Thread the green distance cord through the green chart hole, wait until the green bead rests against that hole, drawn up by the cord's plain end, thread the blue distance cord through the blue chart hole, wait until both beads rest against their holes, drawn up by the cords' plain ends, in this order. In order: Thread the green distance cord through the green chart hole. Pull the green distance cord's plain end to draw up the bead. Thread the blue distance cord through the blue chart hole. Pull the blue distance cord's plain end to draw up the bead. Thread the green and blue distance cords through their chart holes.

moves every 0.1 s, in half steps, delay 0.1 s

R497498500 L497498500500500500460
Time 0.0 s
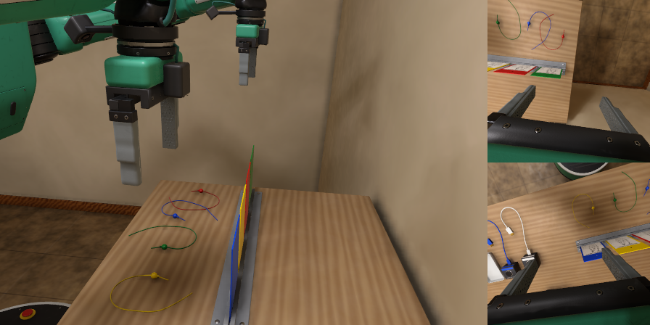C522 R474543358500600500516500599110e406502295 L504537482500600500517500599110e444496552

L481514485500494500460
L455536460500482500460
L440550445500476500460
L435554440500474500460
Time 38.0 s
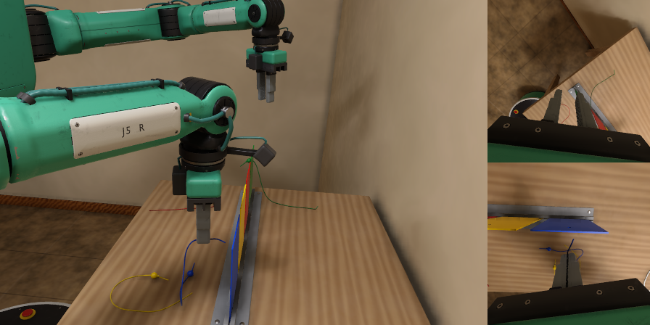C522 R488583376500600500517500401001e422526310 L514553491506600505569499428024e445508554

R500502500500480500500 L432506440497430503500e508500489
R500502500500480500500 L432508440497430503500e511494483
R500500500500488500500 L432512440497432503500
L435514440499432501500
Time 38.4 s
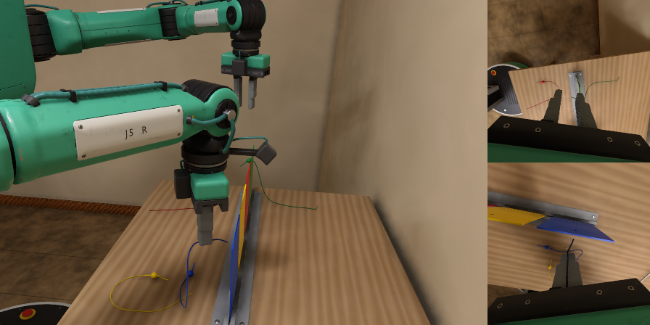C522 R488584376500600500530500404001e422526310 L500555478502600505596499472024e446507552

L438516440499432501500
L441518440497430500500
L441522440497430500500e518508473
L441526440496432501500e517506474
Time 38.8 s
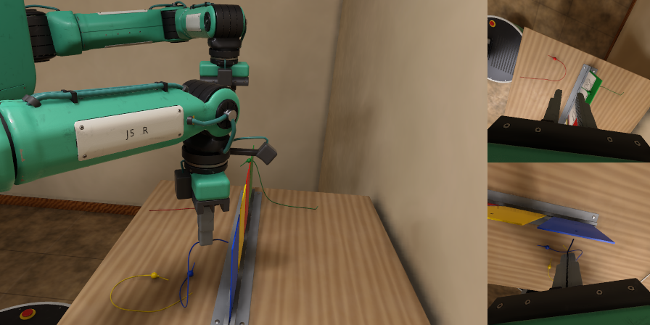C522 R489584376500600500529500404001e422526310 L487560465500600504597499524024e449509548

L444528440497432500500e518504470
L444530440497430500500
L445530442497430500500
L445530442499430499500
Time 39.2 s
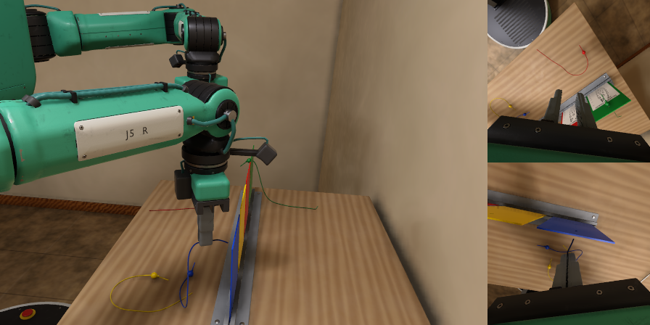C522 R489584376500600500529500404001e422526310 L476566452498600502573500569024e453510541

L445530442499432499500
L445528442499432499500e520508456
L445528442499430499500
L448528444499436499500
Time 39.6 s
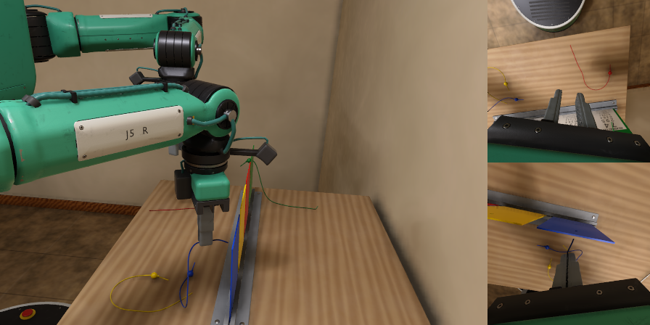C522 R488584376500600500529500404001e422526310 L464573439499600501529499596024e458512531

L467518465499460499500
hold
hold
hold
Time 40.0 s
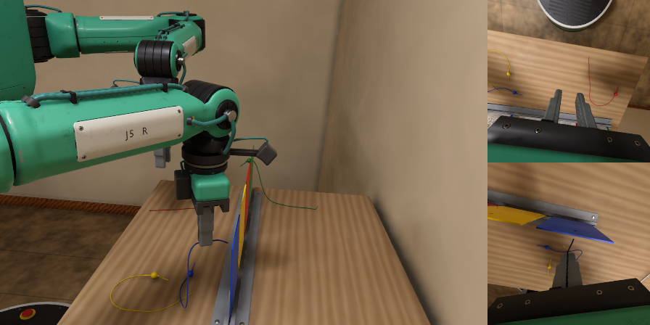C522 R488584376500600500529500404001e422526310 L460576435500600500511500599024e459514527

hold
hold
L499498501
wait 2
R497498500 L499500501
hold
